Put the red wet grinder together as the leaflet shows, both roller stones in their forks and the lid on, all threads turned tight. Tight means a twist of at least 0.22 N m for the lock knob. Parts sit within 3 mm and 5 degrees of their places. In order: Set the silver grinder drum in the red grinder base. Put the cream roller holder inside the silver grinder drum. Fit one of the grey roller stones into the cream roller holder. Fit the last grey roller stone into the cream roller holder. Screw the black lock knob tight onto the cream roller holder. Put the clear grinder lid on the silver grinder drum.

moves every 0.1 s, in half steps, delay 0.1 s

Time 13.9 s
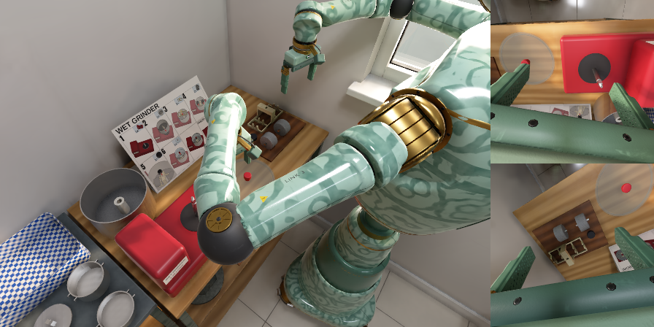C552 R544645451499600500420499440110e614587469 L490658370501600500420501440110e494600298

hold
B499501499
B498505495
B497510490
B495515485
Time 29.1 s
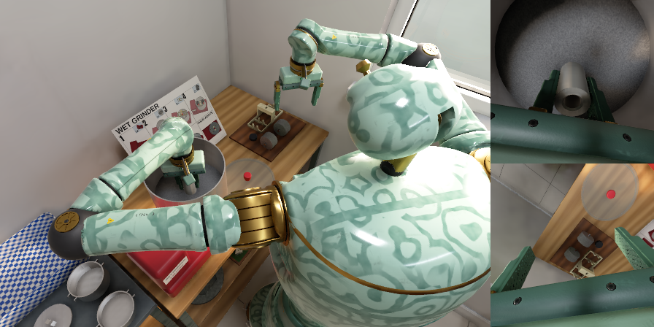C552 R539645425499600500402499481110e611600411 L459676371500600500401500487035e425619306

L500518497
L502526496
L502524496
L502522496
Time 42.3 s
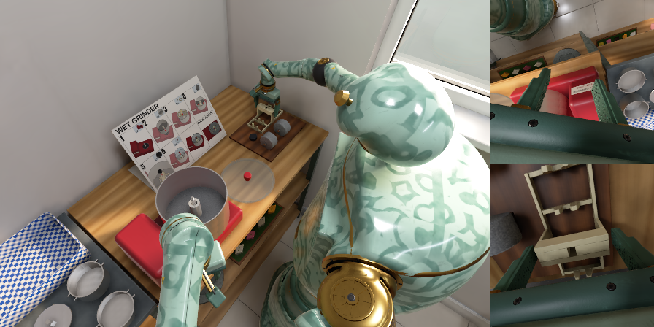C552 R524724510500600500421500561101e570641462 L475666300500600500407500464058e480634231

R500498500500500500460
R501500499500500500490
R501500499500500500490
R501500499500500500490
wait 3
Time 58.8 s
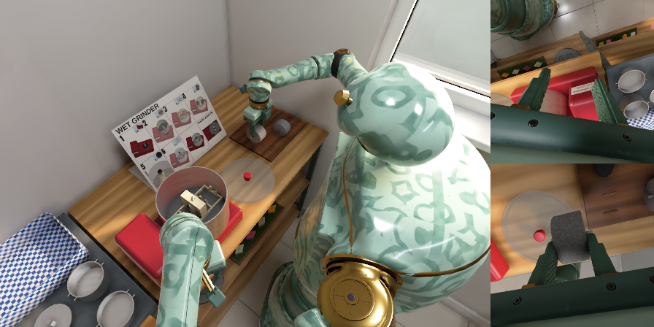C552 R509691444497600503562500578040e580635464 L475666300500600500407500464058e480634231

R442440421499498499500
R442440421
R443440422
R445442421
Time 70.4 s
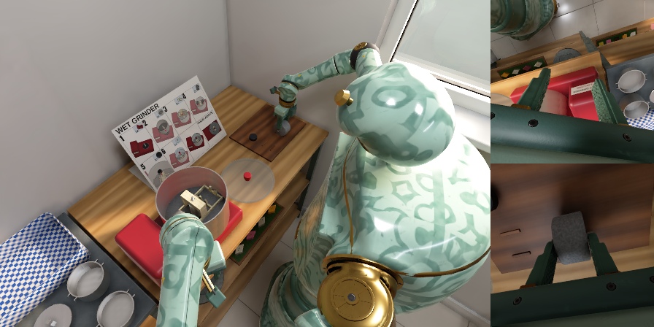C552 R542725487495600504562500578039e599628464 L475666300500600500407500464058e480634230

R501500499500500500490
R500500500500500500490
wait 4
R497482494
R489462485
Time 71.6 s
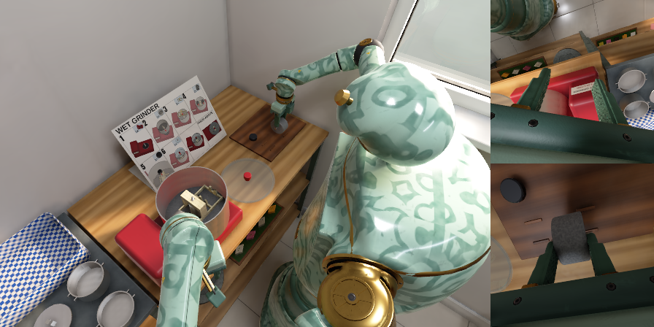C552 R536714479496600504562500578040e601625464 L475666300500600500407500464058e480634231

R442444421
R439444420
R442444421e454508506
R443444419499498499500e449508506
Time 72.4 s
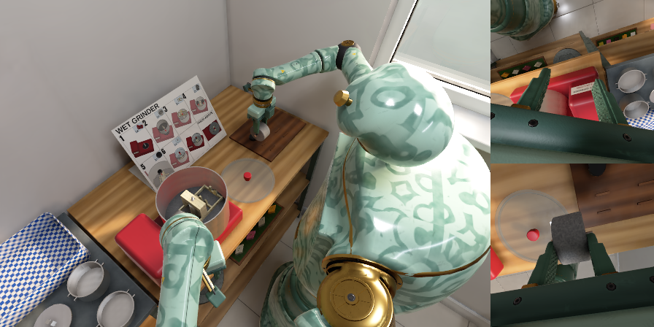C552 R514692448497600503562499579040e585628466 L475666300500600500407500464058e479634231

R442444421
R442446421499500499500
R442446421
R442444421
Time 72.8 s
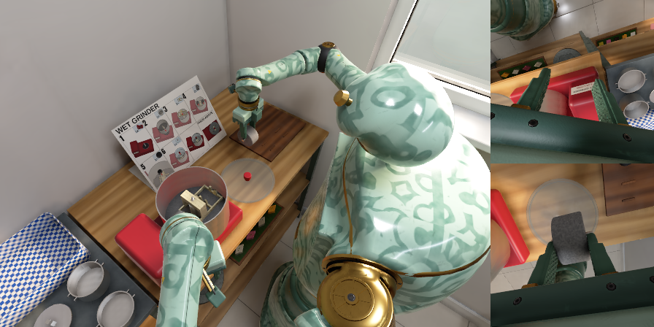C552 R502681432498600502562500579040e567628464 L475666300500600500407500464058e479634231

R443444419
R443448419
R442456418499500499500
R439466415
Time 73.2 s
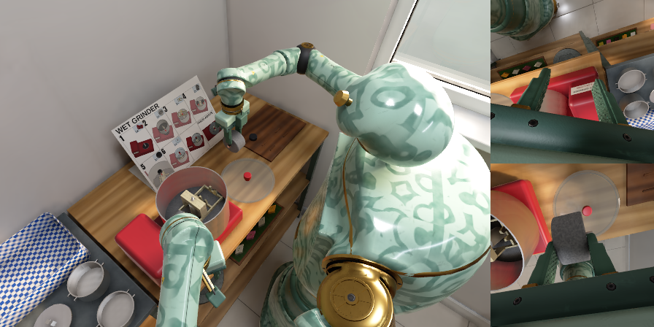C552 R489670413499600502562500579040e548625457 L475666300500600500407500464058e479634231

R437480412
R435492410499498501500
R437504412
R441514416
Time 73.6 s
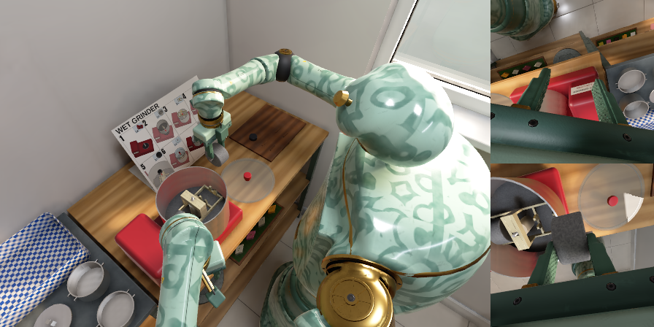C552 R476667394500600501561499579040e530623444 L475666299500600500407500464058e479634231

R455536438
R475558463
R491568487
R500564497
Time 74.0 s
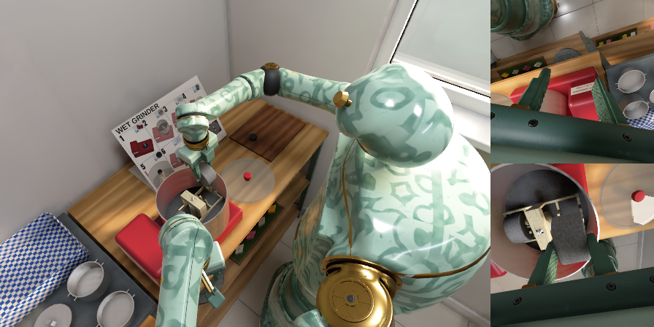C552 R467676382500600501561500579040e520627432 L475666299500600500407500464058e479634231

R503554500
R503542500
R501522501
R501506501499500499500
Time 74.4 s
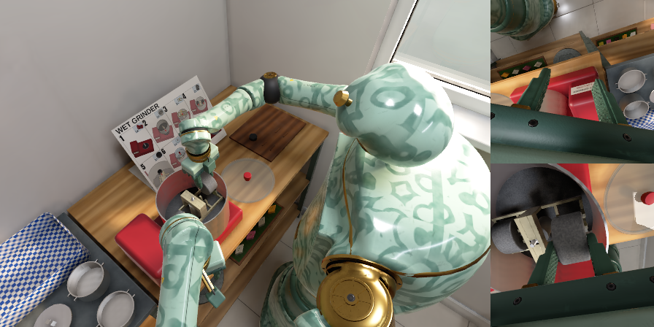C552 R467687382500600500561500579040e521634431 L475666299500600500407500464058e479634231

hold
R501496499500500500500
R501500499
R501514499
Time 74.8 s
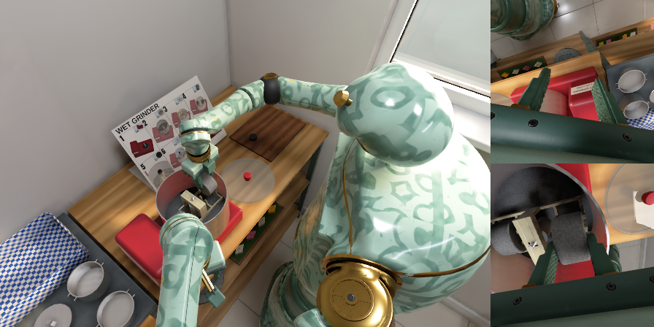C552 R467687383500600500562500579040e521635431 L475666300500600500407500464058e479634230

R503530497
R503542497
R501546499
R501538499
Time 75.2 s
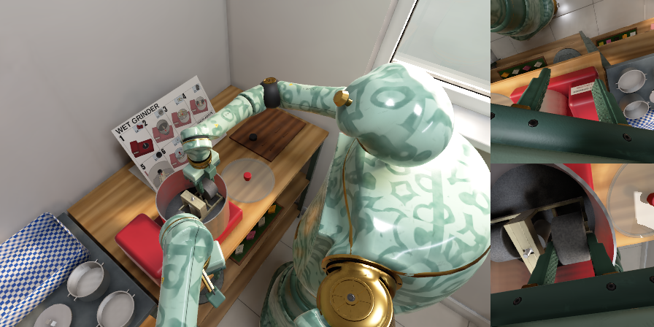C552 R467694382500600500561500579040e521638431 L475666299500600500407500464058e479634230

R501528499
R501522499
R501520499
R501520501
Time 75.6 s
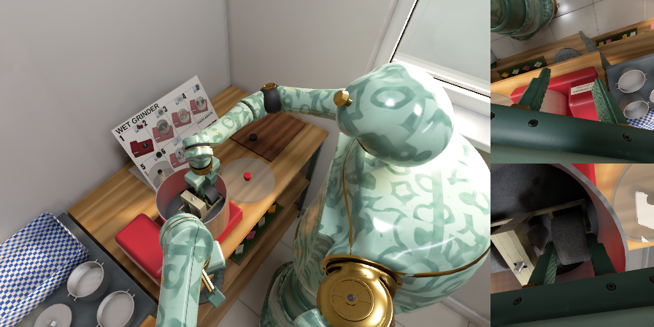C552 R467701382500600500562500579040e522642429 L475666299500600500407500464058e479634231

R501518501
R501510499
hold
hold
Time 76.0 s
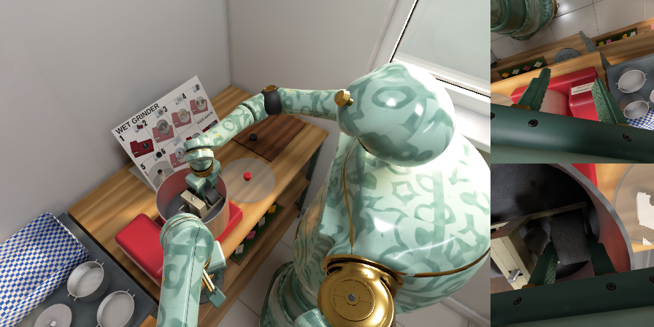C552 R467704382500600500562500579040e522644429 L475666300500600500407500464058e479634231

hold
R501508499500500500510
R501508499500500500507
hold
hold
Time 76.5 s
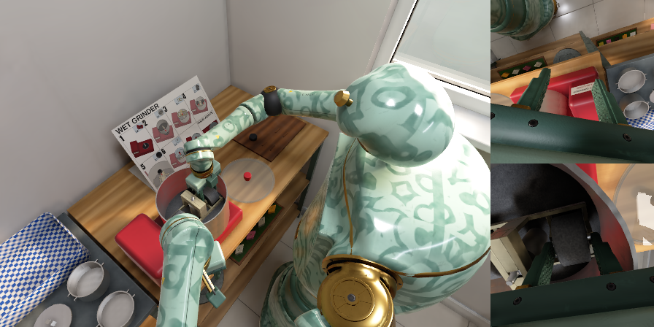C552 R467705382500600500562500579047e522645429 L475666299500600500407500464058e479634230

hold
hold
R501480501
R501458501
R500428500
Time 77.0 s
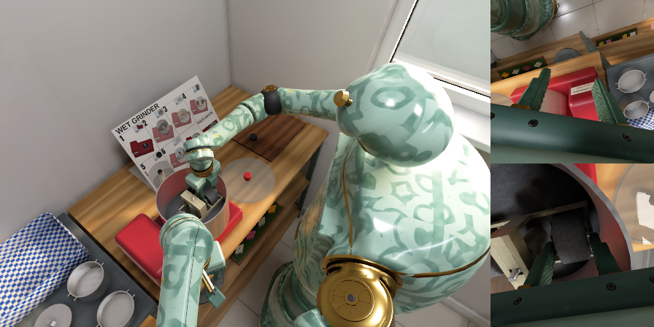C552 R467702382500600500562500579047e522644429 L475666299500600500407500464058e479634230

R504410504500498500500
R510404520500490500500e503446524
R519414542499480499503e519452539
R530444570500466497500
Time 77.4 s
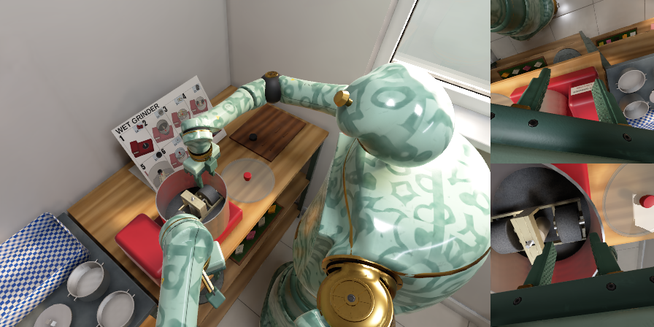C552 R468684385499600500558500582047e522634433 L475666299500600500407500464058e480634230

R541474593500456497500
R546492601499452499500
R547500603499452499500
R547508603500452500500
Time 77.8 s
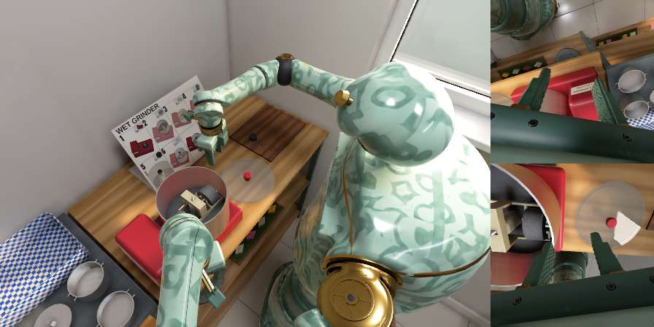C552 R476679403500600500530501595050e532627446 L475666300500600500407500464058e480634230

R546516601500452500504
R545530597500454500500
R542542591500456497503
R541552587500458497500
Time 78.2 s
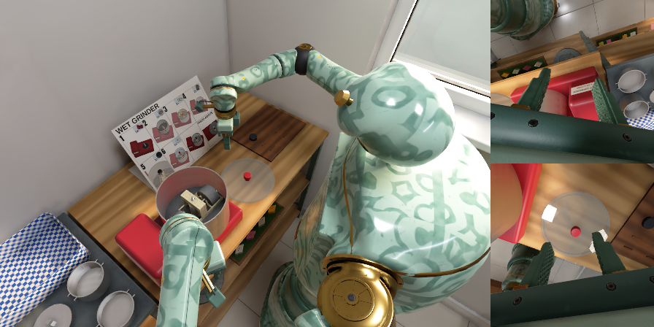C552 R485684424500600500497500600054e548626457 L475666299500600500407500464058e480634230

R541556587500458500500
R541556587500458500500
R541556587500458500503
R539556588500460500500
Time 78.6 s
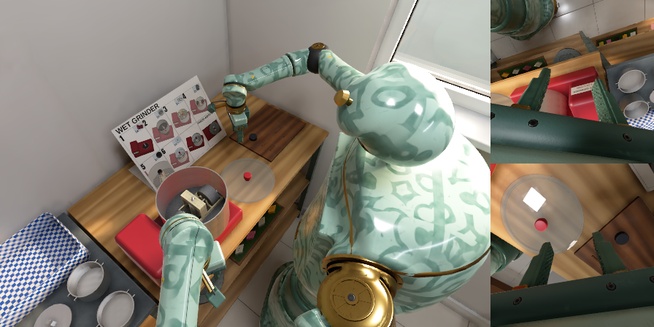C552 R493695443500600500467500594057e560628462 L475666299500600500407500464058e480634230

R538556587500460500500
R540556586500458500500
R540556586499458501500
R538554584500460503500
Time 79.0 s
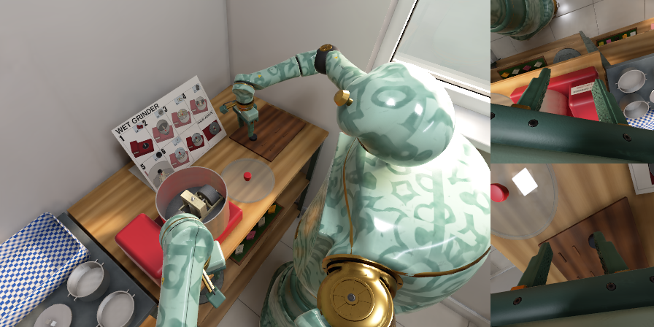C552 R501708461501600500440501580057e569630464 L475666299500600500407500464058e480634230

R536550578501464501503
R527538559501470501500
R518526541500480500500
R510512520500490500500
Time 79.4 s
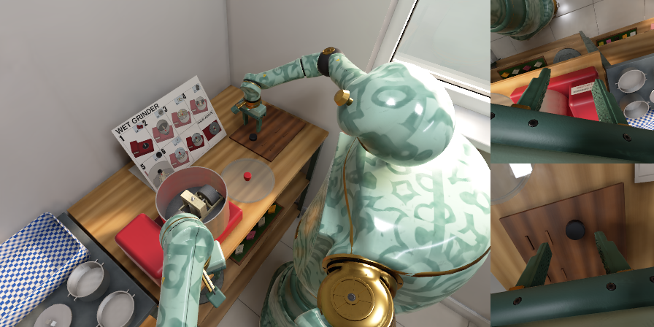C552 R507717475500600500423500564060e573633464 L475666300500600500407500464058e480634230

hold
hold
hold
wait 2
R501514501
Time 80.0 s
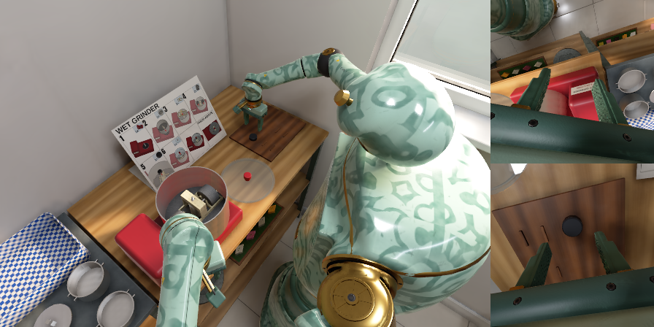C552 R508718477500600500421500562060e573633464 L475666299500600500407500464058e480634230

R501530501
R503550500
R501560499
R501558499
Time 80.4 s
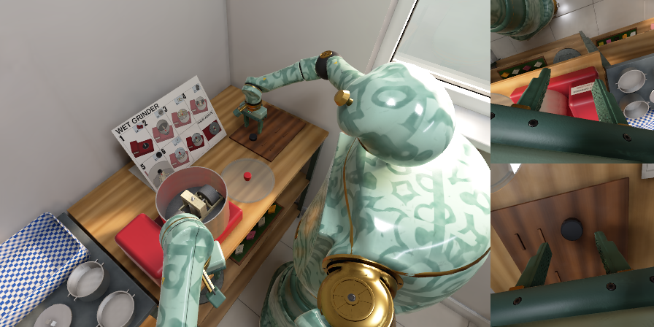C552 R508724477500600500421500562060e571636463 L475666299500600500407500464058e480634230

R501548499
R501538499
R501528501
R500516500
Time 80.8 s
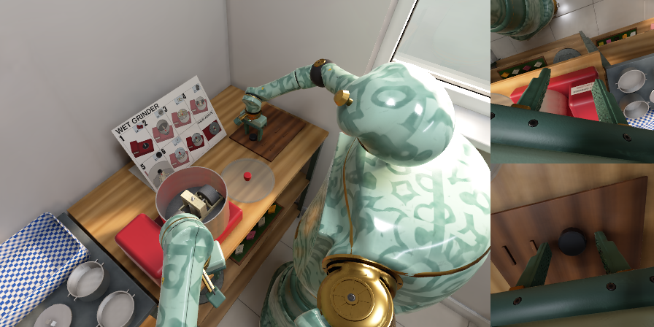C552 R508735477500600499421501562060e568642461 L475666300500600500407500464058e480634231

hold
hold
R501498499501500501460
R500498500500500500460
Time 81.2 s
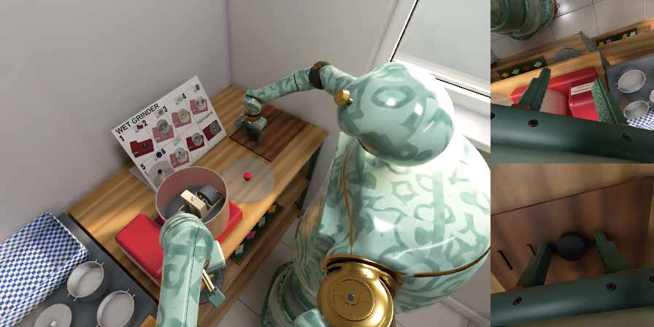C552 R508737477500600500421500562060e567643460 L475666299500600500407500464058e480634231

R501500501500500500460
hold
hold
hold
